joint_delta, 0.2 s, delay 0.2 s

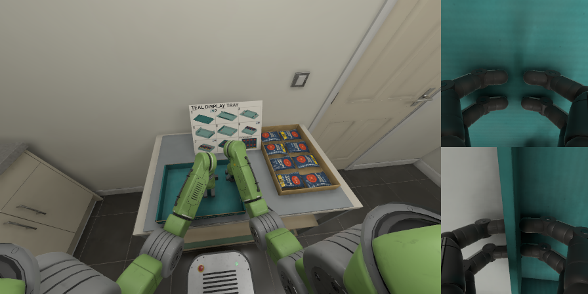R joints -13 -1 35 76 114 144 43, 491 -139 18, 1 -14 -99, 1 99 -14, 7, tips 18 -10 124, 18 13 124, -18 13 128, -18 -9 126. L joints -26 -14 57 60 134 129 -19, 446 20 6, 1 0 -100, 100 2 1, 16, tips 19 17 128, 18 -15 127, -18 -15 127, -18 16 128. Torso joints 748. Base. Camera 104 -8 741, 65 -6 -76, -9 -100 0

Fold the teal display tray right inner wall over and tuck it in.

R502500501501501503500493t500503499i500488494m500491495r500517490 L501502489496507491504507t500503503i500496503m500496503r500503503 T499 B500500500
